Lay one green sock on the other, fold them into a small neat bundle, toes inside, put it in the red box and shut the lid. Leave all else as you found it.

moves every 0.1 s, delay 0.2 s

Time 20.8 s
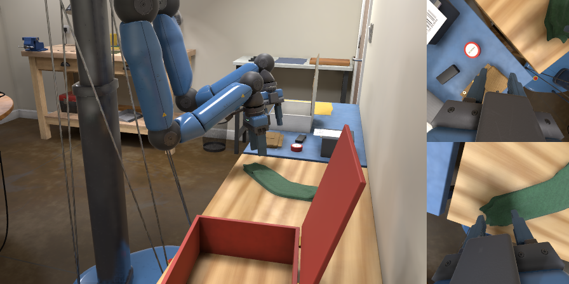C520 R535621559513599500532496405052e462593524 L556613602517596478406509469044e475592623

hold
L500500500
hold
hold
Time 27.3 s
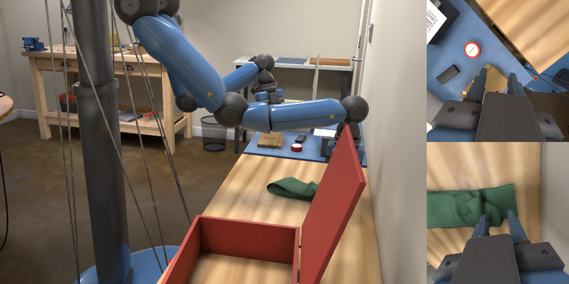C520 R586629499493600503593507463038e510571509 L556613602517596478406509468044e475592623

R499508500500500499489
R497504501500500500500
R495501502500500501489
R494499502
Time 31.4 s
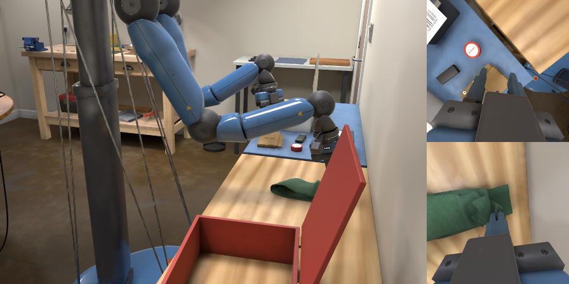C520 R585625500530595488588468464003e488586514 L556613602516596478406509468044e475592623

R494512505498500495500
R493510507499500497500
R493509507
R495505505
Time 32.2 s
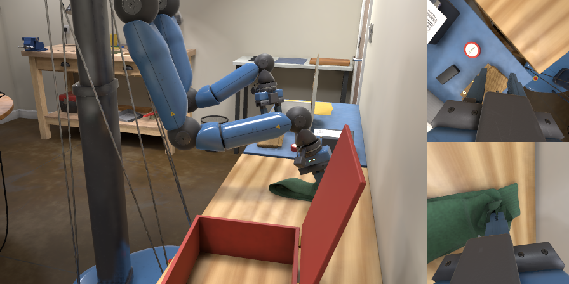C520 R581632503541590484583456466003e478590516 L556613602517596478406509468044e475592623

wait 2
R503501498502500504517
R506500497503500508531
R508499497504500510500
R508497497505500511532
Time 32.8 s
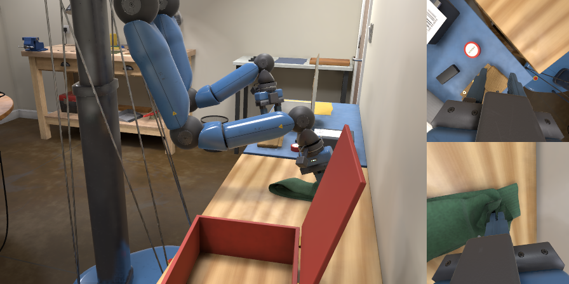C520 R582632503535593486586462465010e483588515 L556613603517596478406509468044e475592623

R508490498505500512500
R508482499505500513506
R509477500506500514500
R509478500506500514500
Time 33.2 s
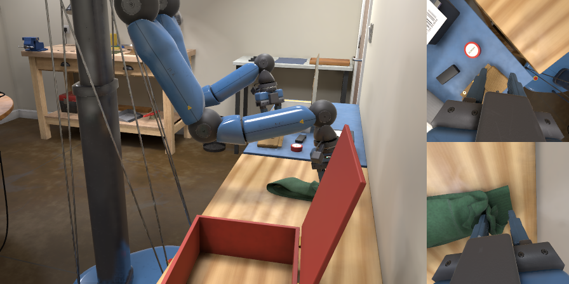C520 R586628502517598493591481463044e497581513 L556613602517596478406509468044e475592623

R505487500503500509500
R501495500501500503500
hold
hold
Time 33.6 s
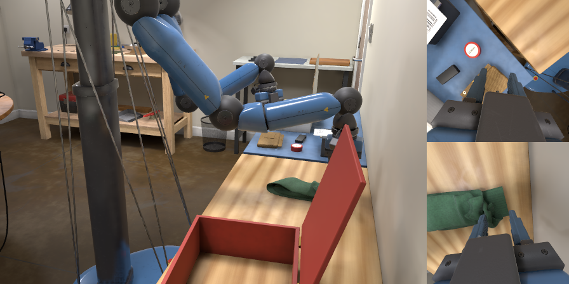C520 R589622502504600499593496463044e507574511 L556613602516596478406509468044e475592623

hold
hold
R498506493501499504493
R495512486503498507486
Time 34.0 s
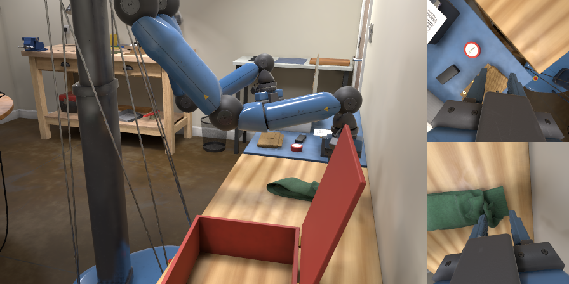C520 R588622502504600499593496463044e507574511 L556613602517596478406509468044e475592623

R494514483503498508500
R495513484503499507500
R497514491502499504500
R499515497
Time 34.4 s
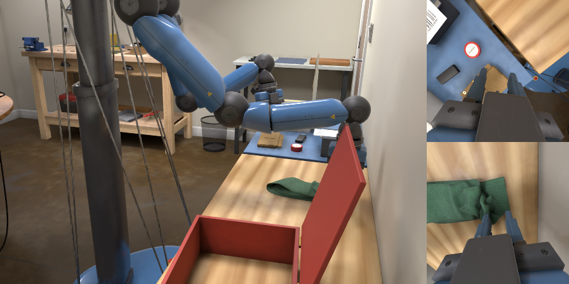C520 R586628495493600503593508465030e512569507 L556613602517596478406509468044e475592623

R500512501
R500508501499500500487
R497504501
R494500502500500500477
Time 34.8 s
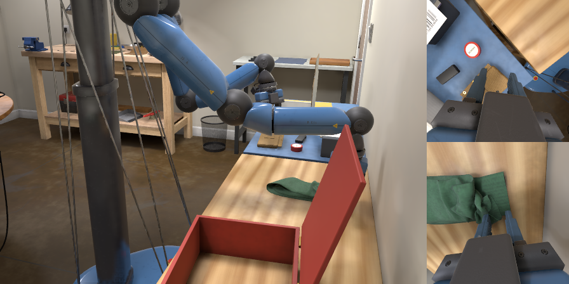C520 R586633495491600503593509466030e513568506 L556613603517596478406509468044e475592623

R493499502
R493499502500500501470
R496499502
R499499501
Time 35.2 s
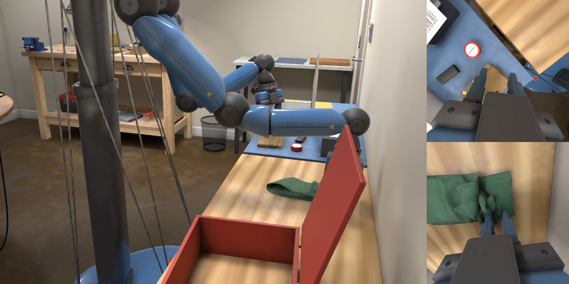C520 R583633495491600503593510466005e510571507 L556613602517596478406509468044e475592623

hold
hold
R502497499498500494500
R504494499496500488500
R506495500496500487500
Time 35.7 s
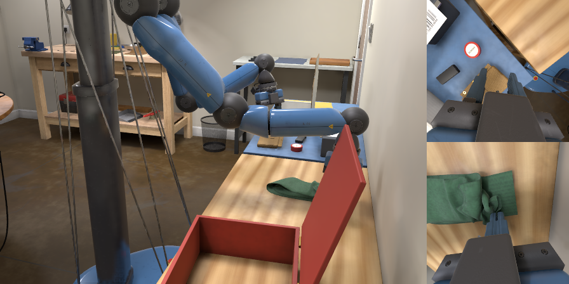C520 R583633496492600503593509466002e508573507 L556613602517596478406509468044e475592623

R508496500496500487500
R510500500495500487500
R511502499495500488500
R508501499497500493500
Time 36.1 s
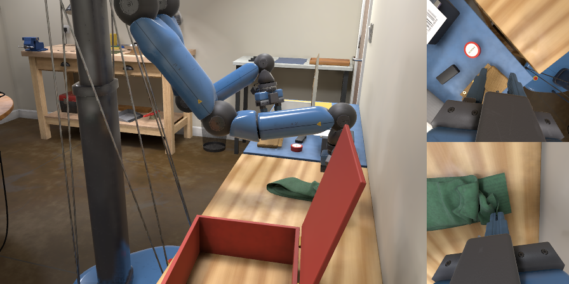C520 R586631495512599496593488466002e500579510 L556613602517596478406509468044e475592623

R503500500499500497500
hold
hold
R502502499500500499500
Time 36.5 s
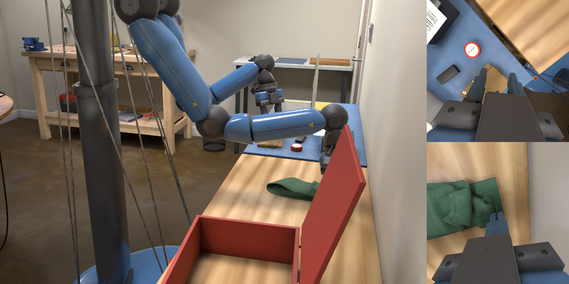C520 R589632495521598493592478466002e498580510 L556613602517596478406509468044e475592623

R505503499499500498516
R507502499
R506500498500500499524
R507499497500500499500
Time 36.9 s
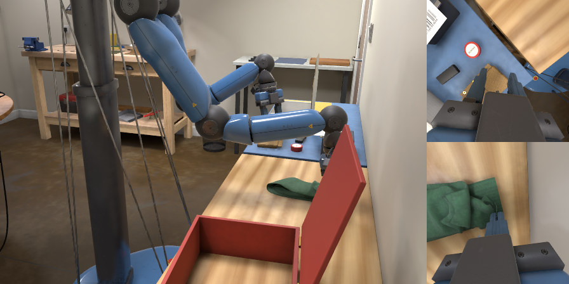C520 R590632495522597492591476467002e499580510 L556613602517596478406509468044e475592623

R509498497500500499510
R509497498
R506495499500500500504
R502488501500500502500
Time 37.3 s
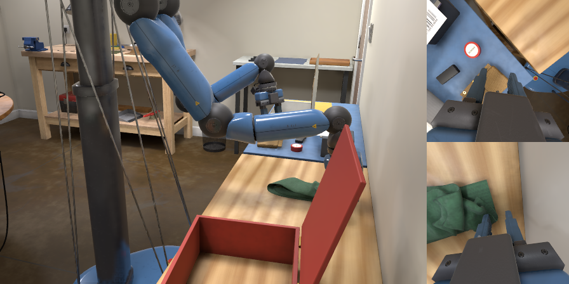C520 R594632494523597492591475467031e502578510 L556613602517596478406509468044e475592623

R499482504501500504504
R494482510503500507500
R489484515504500510504
R487486518504500512500
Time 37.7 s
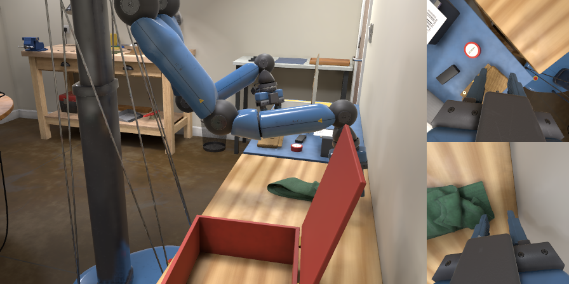C520 R594626495519598493592480466039e505575510 L556613602517596478406509468044e475592623

R486490518504500512500
R491494512503500507500
hold
hold
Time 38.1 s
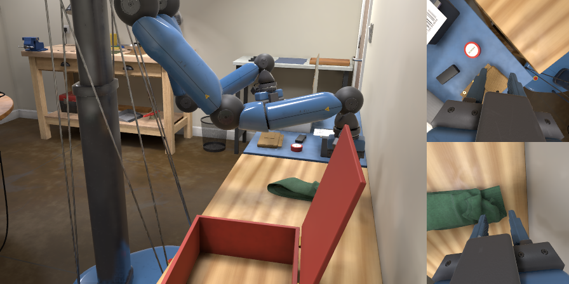C520 R589621502503600499594497465043e509573511 L556613603517596478406509468044e475592623

hold
R502509498501500504500
R504518498502499507503
R505521498503499508500
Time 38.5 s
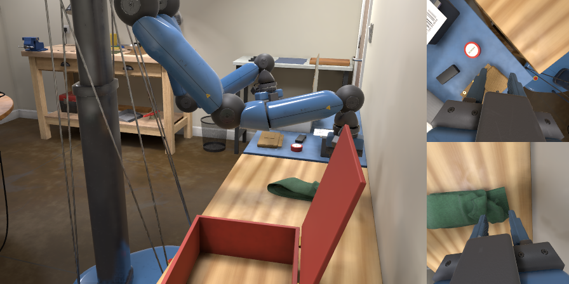C520 R589623502500600500594500465043e510571511 L556613602517596478406509468044e475592623

R504520497503500508500
R502518498
R500516500
R499512501
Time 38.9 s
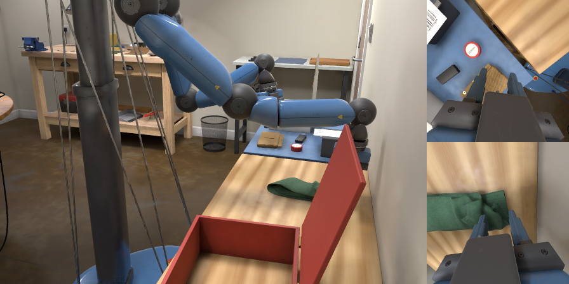C520 R591631501489599504593511466046e518563509 L556613602517596478406509468044e475592623

R499507501500500500490
R497504501500500500487
R494503502501500501475
R492502503
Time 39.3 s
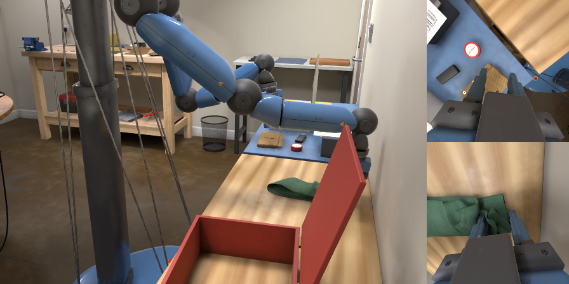C520 R590635502490599504593511466045e518562509 L556613603517596478406509468044e475592623

R491501503500500501490
R492502503500500500490
R493501502500500500490
R495500501500500500490
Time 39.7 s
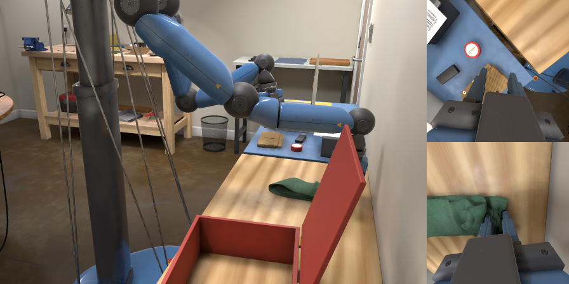C520 R588635503489599504593512466020e515566509 L556613602517596478406509468044e475592623

hold
hold
R499500500500500500491
R499501500500500500494
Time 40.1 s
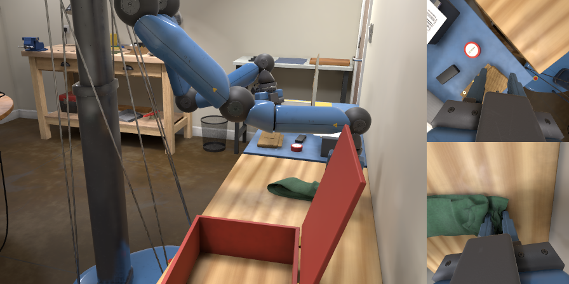C520 R586635503489599504593512466013e514567510 L556613602517596478406509468044e475592623

R500501500500500500495
R500501500
hold
hold
